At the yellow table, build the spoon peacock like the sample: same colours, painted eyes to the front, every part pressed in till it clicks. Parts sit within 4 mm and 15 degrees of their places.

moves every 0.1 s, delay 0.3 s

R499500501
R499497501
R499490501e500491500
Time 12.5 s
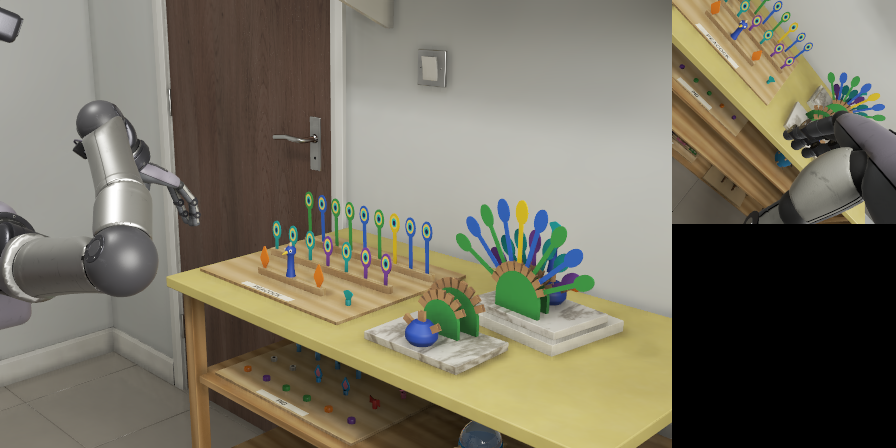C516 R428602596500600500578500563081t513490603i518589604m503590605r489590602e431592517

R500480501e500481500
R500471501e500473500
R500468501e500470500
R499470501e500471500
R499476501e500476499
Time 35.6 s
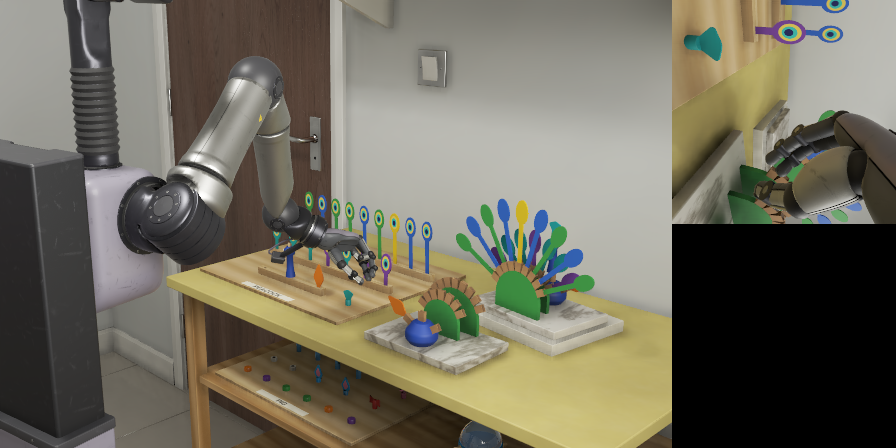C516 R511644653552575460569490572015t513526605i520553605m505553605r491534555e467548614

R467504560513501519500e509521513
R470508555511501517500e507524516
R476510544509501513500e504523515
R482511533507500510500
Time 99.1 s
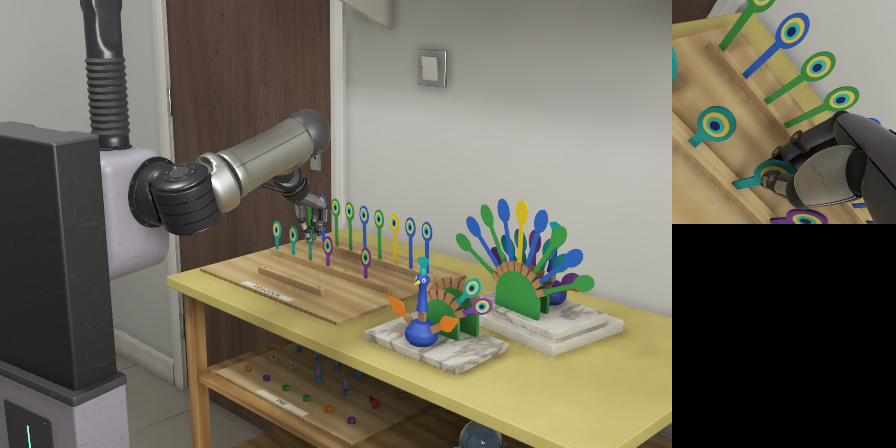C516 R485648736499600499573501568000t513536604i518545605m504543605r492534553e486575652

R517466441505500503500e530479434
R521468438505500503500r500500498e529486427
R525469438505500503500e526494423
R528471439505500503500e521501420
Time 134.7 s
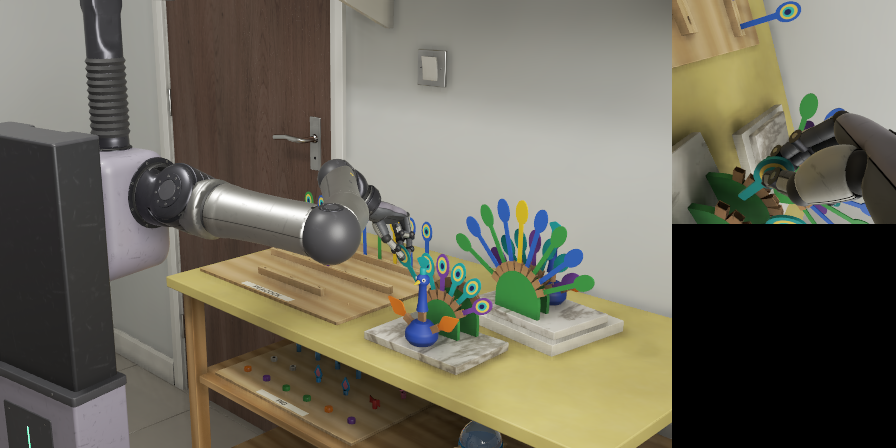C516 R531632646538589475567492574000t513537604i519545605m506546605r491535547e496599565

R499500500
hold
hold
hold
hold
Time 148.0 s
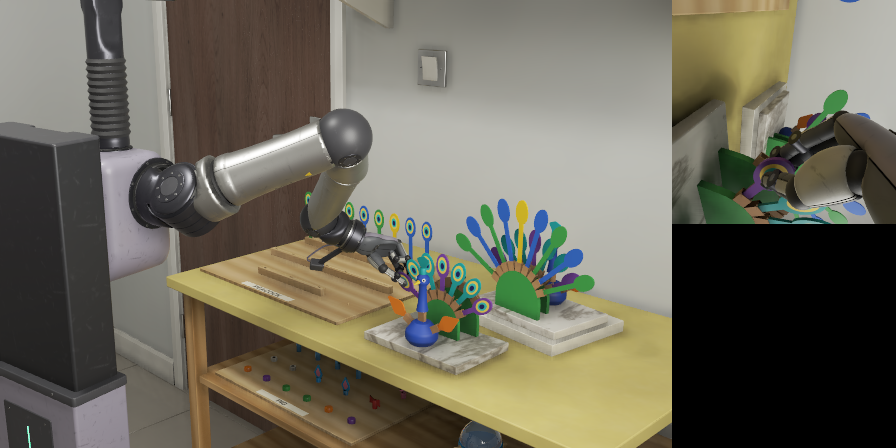C516 R531645646557568453569492572000t513535604i520544605m506544604r491536547e502566593

R499498501t500499500i500501500m500501500
R497498503t500498500i500503500m499503500
R493494507t500498499i500504500m500504499e501500503
R488490512t500495500i499507500m500506500r500499502
R485488516t500494500m499505500r500499504
R484486519r500498505
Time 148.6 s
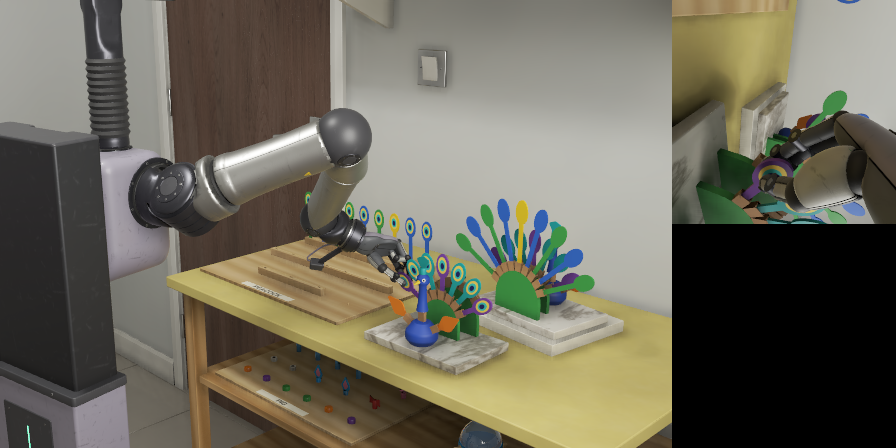C516 R531645646557568453569492572002t513532604i521546605m506546605r491536547e502566593

R484487525501500501500t500498500r500499505
R484486533502500502500
R482485545504501505500r500500503
R480484555505501507500
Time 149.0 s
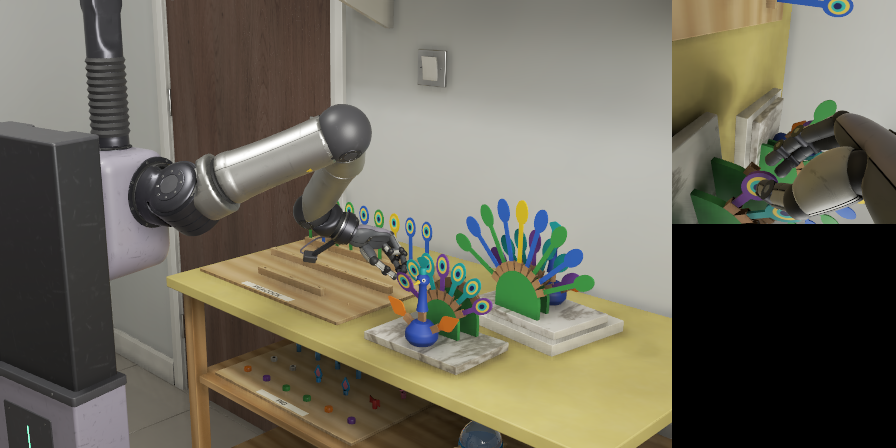C516 R527642650557568453568492572013t513527604i520552605m505552605r491535551e502565597

R477484563507501509500
R476484567508501511500e491496543
R475485569509501512500e490499543
R475485569509502512500e489501543
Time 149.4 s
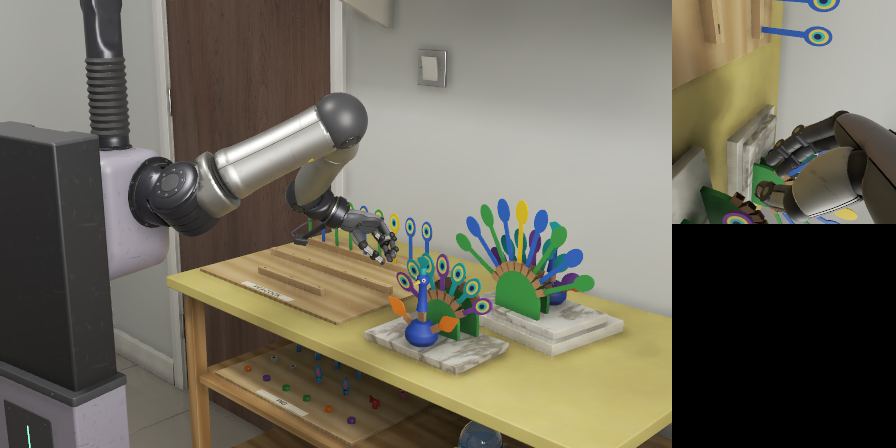C516 R522637663554571455569493572014t513526604i520553605m505552605r491534555e500561607

R475485569508501510500e486502545
R476484570507501509500e483504546
R476484570506501508500e480506548
R477483570505501507500e477508548
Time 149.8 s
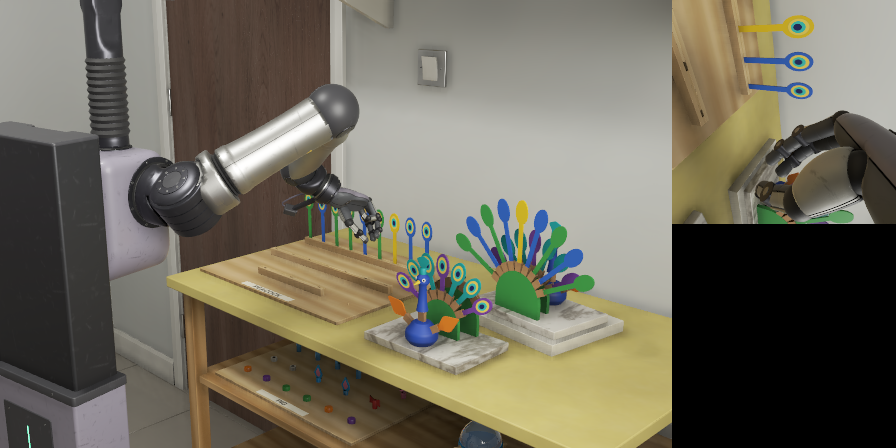C516 R515633684544581461571495570014t513526604i520553605m505552605r491534556e497560621

R477483570505500506500e473510549
R478483569505500505500e470513549
R479484566504500505500e468517547
R481486560504500504500
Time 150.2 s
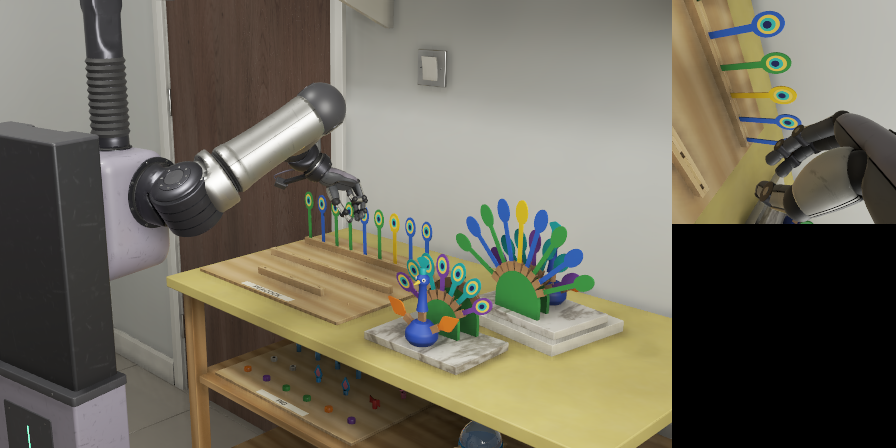C516 R508628706536587466573497568014t513526604i520553605m505552605r491534556e491562636

R484490550503500503500
R488493538503500502500
R492496524
hold
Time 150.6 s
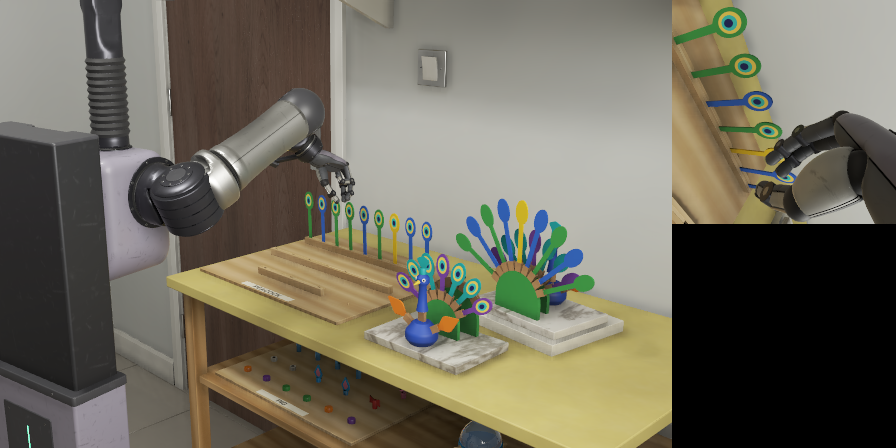C516 R501624728530590469573499568014t513526604i520553605m505552605r491534556e481566652

hold
hold
hold
hold
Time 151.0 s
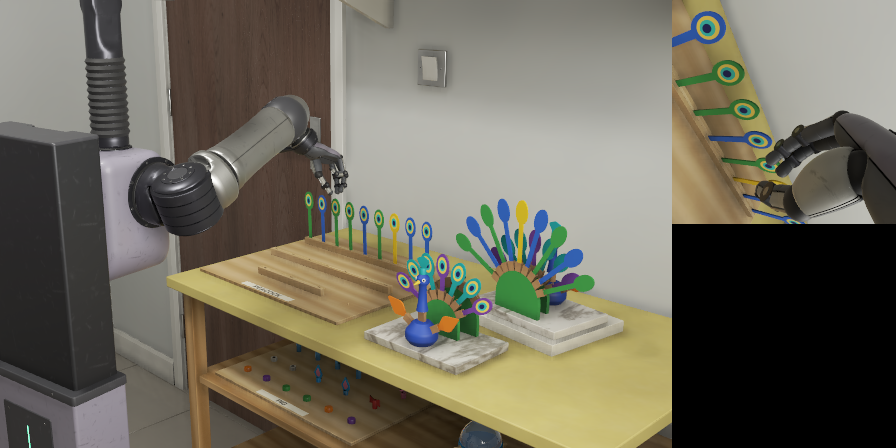C516 R498622738529591471573499568014t513526604i520553605m505552605r491534556e474571659

hold
hold
hold
R499498498
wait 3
R499499500
hold
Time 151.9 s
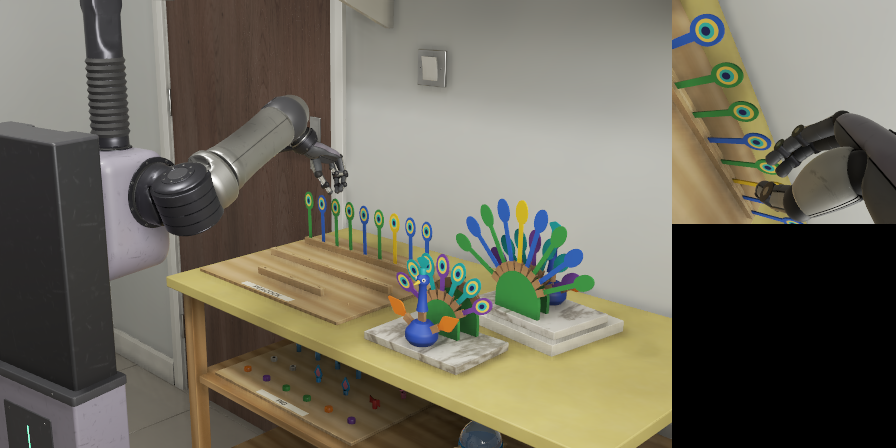C516 R498622738529591471573498568014t513526604i520553605m505552605r491534556e475570659

B502496500
B509486500
B518473501
B525461501
B528456502
B527459501
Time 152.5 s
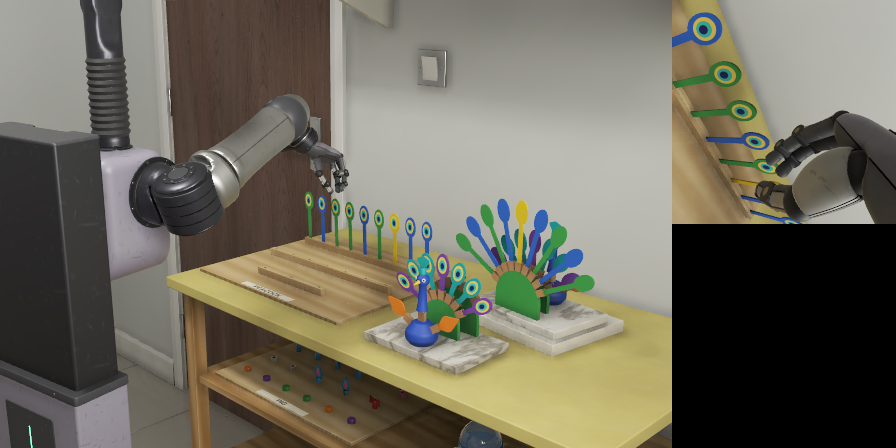C516 R500621737529591471573498568014t513526604i520553605m505552605r491534556e477570659

B521469501
B512483500
hold
hold
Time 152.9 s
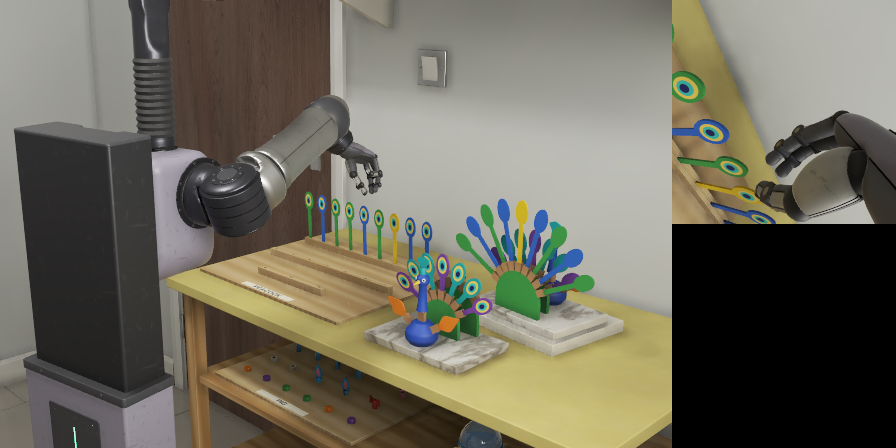C516 R521622736528592471573499568014t513526604i520553605m505552605r491534556e496570658

hold
hold
R503501499
hold
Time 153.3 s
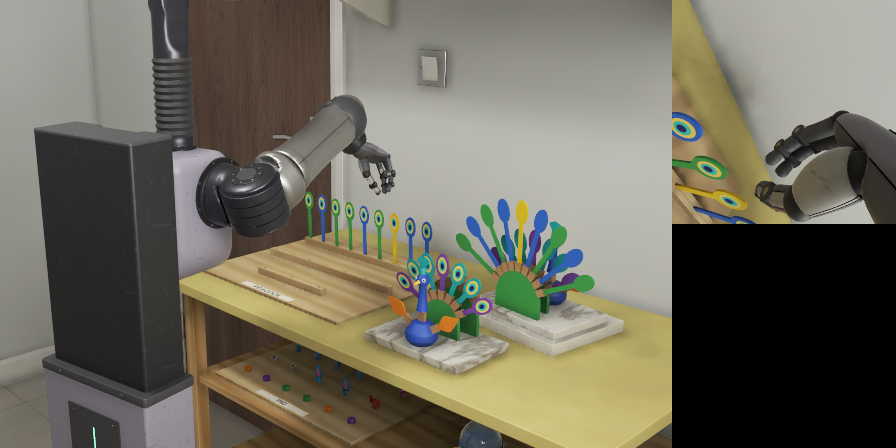C516 R525622736529591471573498568014t513526604i520553605m505552605r491534556e501570658

hold
R498500500
R498507500
R498516501
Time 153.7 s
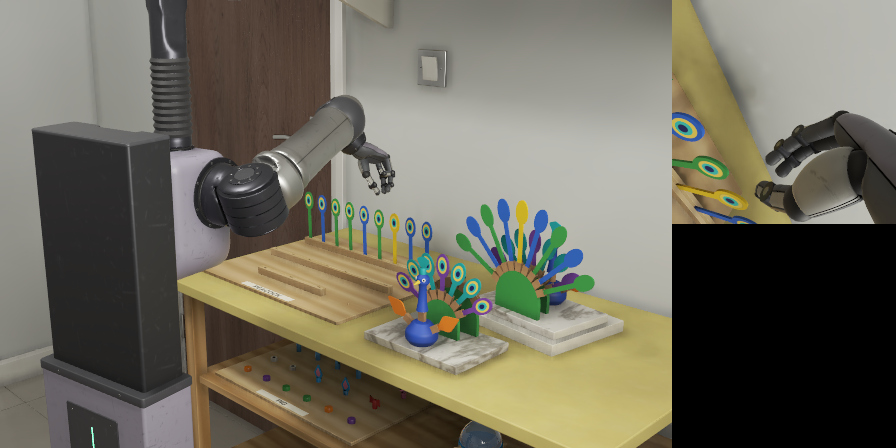C516 R525622736529591471573498568014t513526604i520553605m505552605r491534556e501570658

R497527502
R497533502500499500500
R497533502
R498528500t500503501i500495500m500497501
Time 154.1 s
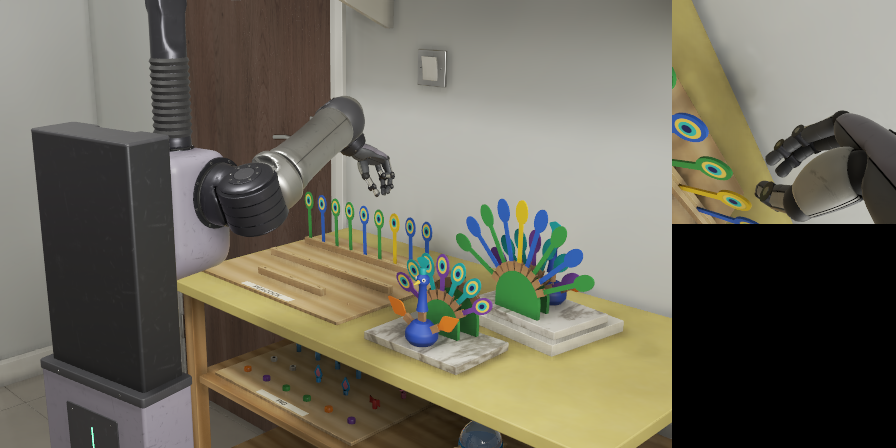C516 R525624737529591471573498568014t513526604i520553605m505552605r491534556e501571658

R499521500m500496501
R499514499t500504500i500494500m500495500
R499509499t500506500i500494500m500494500
R499506499t500506500i500494500m500494500
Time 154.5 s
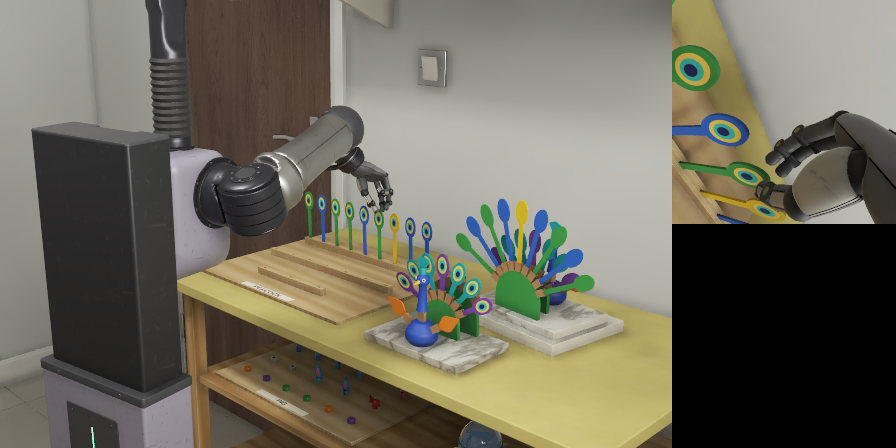C516 R524634737529591472573498569013t513527604i520552606m505552605r491534556e501575660

R499505500t500505500m500495500
Rt501507497i499495498m500497498
R499497500t503523489i497488494m499490493r500500498
R499489499t505535478i495483490m498484489e502497498
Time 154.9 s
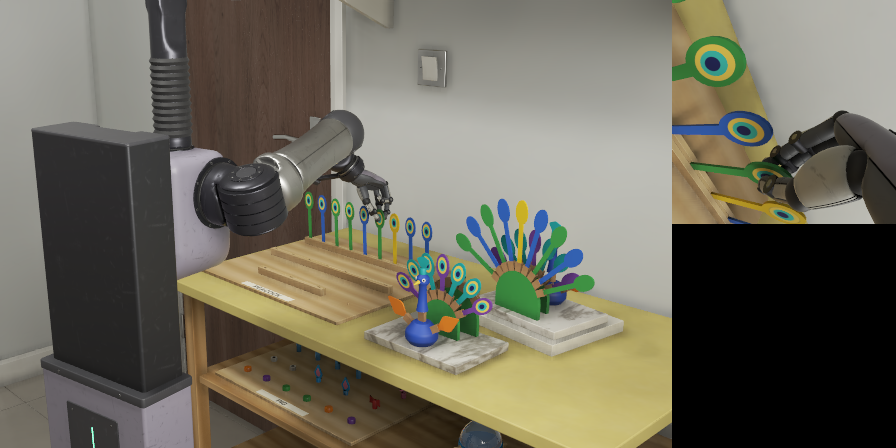C516 R524638737529591472572498569001t513532605i520545606m505545606r491534556e501577660

R498479498t506538475i494481489m499483488r500500497e503493497
R498473497m499483489
R497470490502500501500t506536476r500500498
R496470480504500503500r500500498
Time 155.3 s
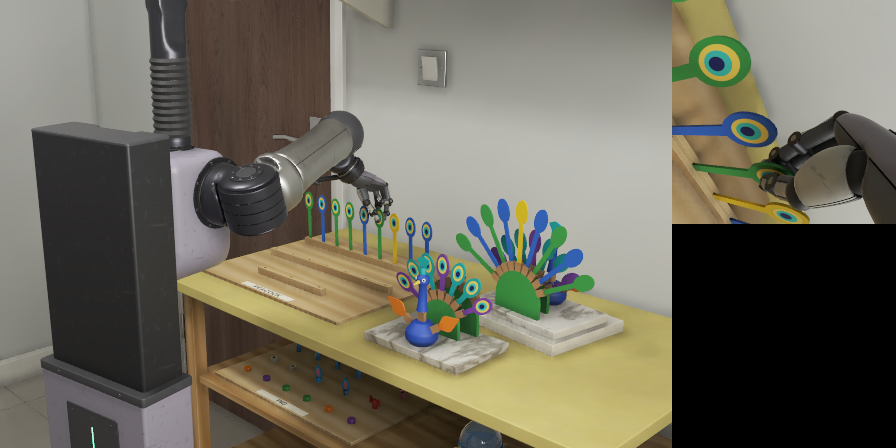C516 R524638737529591472572498569000t513534604i521543605m505543605r491534554e501577660

R499472465506500505500r500500498
R503475450508500507500
R510478440509500508500r500501498e544471434
R515481434510500509500e545478425
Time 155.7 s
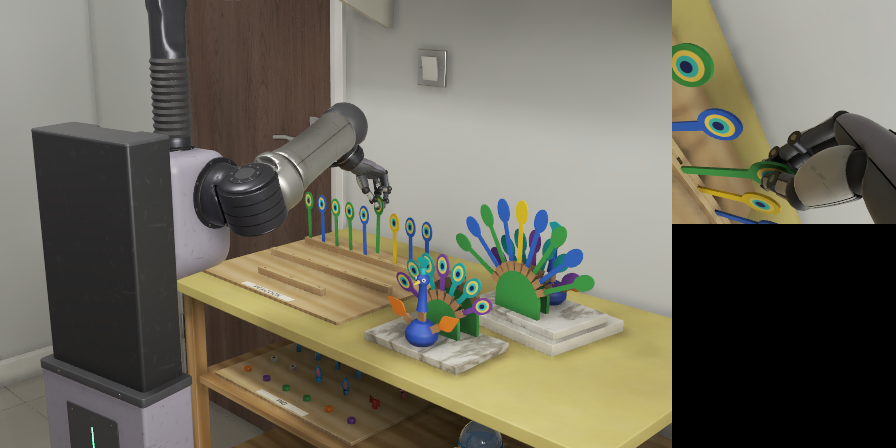C516 R524630735528592473572498569000t512534604i521543605m505544605r491534552e503572657

R521482432510500508500e542488420
R524483432510500508500t507536476r500501498
R527484433509500508500
R529485434508500508500
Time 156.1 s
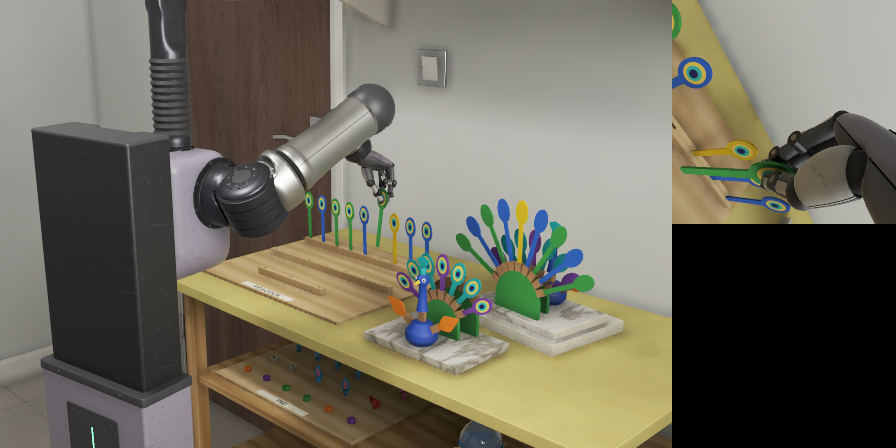C516 R526623719521596482572497569000t512534604i521543605m505544605r491535549e516562638

R531485436508500507500
R532486437508500507500e512529416
R533487437508500507500e507540419
R535488437508500507500
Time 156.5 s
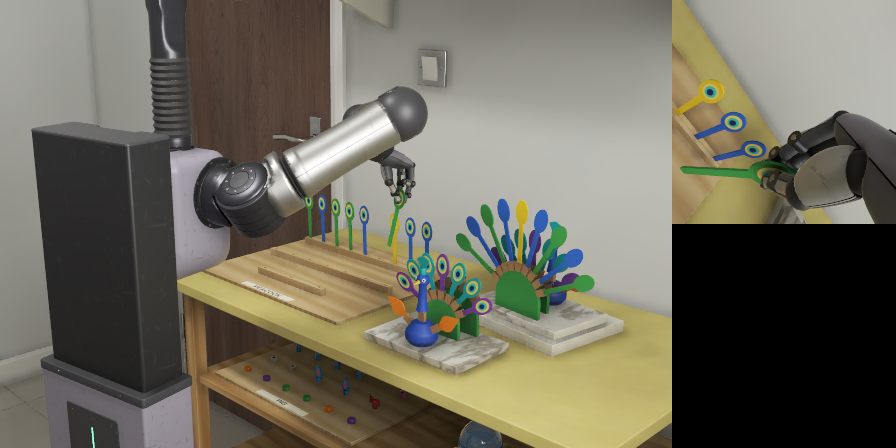C516 R534618698513599493573496569000t512534604i521543605m505544605r491536547e526561612

R536489437508500507500
R537490438508500507500
R537492438509500507500
R537494438509500507500
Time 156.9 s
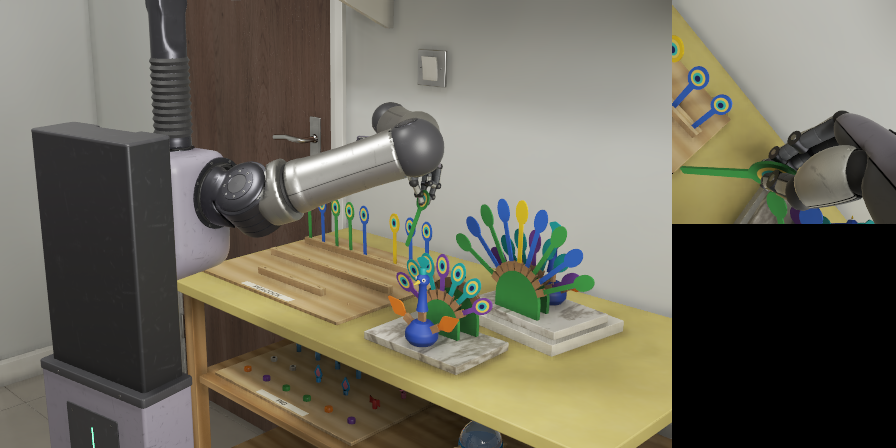C516 R545614678505600502573495568000t513534604i521543605m505544605r491536547e529572585

R538497438509500508500
R538499438509500508500
R538502438510500509500
R538505438511500509500
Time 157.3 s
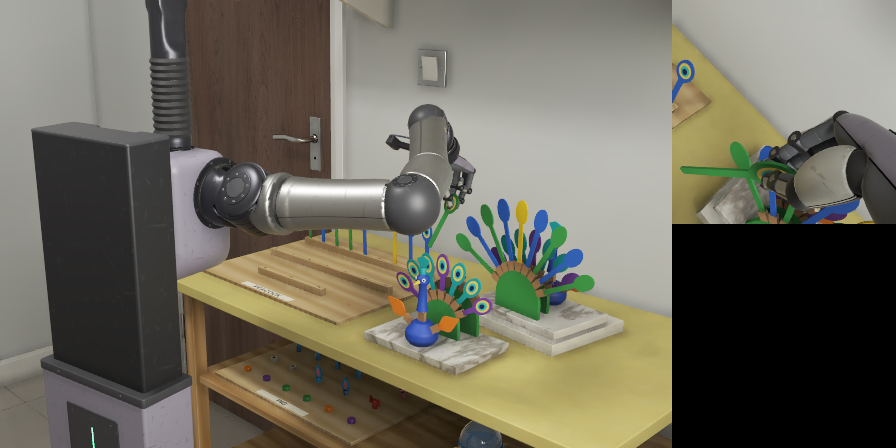C516 R555611661498599511573494568000t513534604i521543605m505544605r491536547e525590567

R537510438511499509500
R536514438512499510500
R534520439513499510500i494480489
R532526440514500511500e488513492
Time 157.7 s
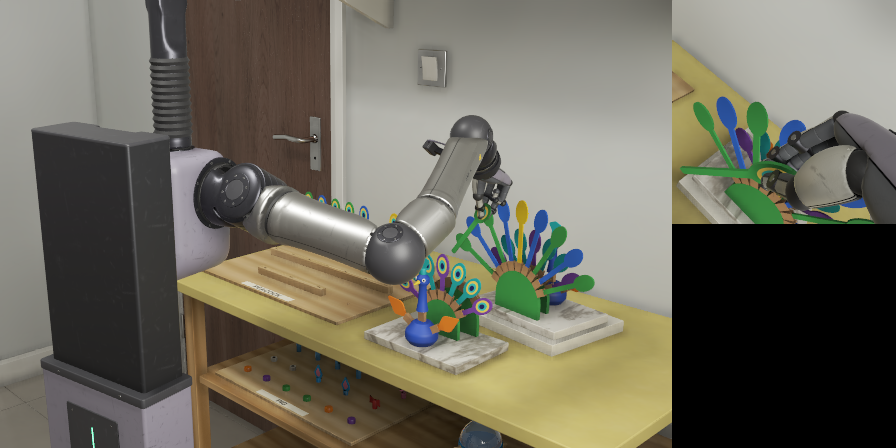C516 R568611640488597523574493567000t513534604i521543605m505544605r491536547e519605559

R527535444515500512500
R522541448515500512500
R515543458513500511500
R508542469512500509500
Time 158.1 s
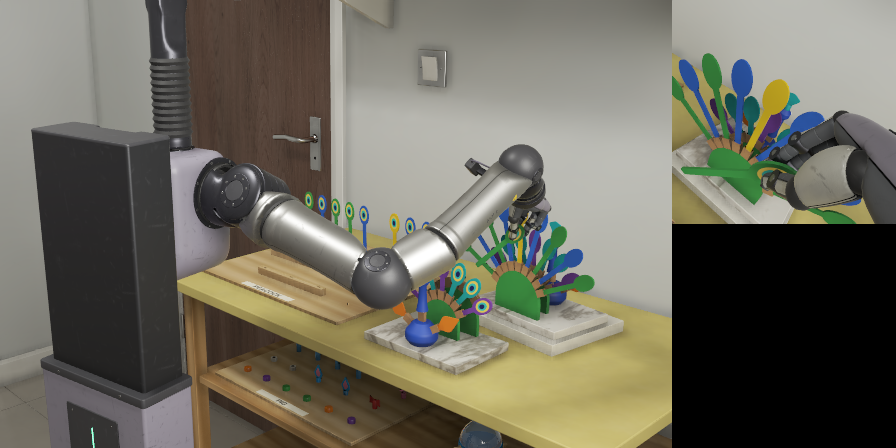C516 R579616621477590536574492567000t512535604i520543605m505543605r491536547e515613557

R502536480509500507500e496505498
R498529489506500505500
R497518495503500503500
hold
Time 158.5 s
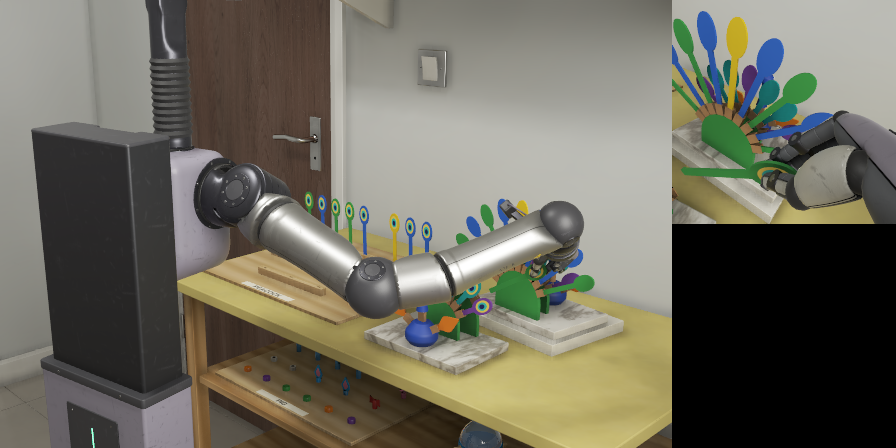C516 R585629606466580549575491566000t513535604i520543605m505543605r491536547e513616556

hold
hold
hold
hold
